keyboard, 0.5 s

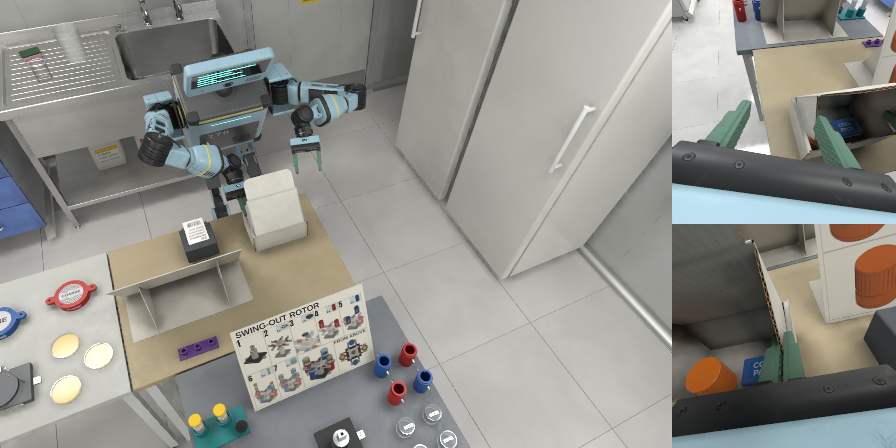R -283 1365 1136, 38 40 -83, -91 0 -41, 2. L -50 1242 1261, 14 54 -83, -99 15 -7, 77. Base. Camera 1483, 4 78 62, 100 -5 0

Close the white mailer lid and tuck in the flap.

R> x2 L> d20 r32 s49 i5 e18 l6 z11
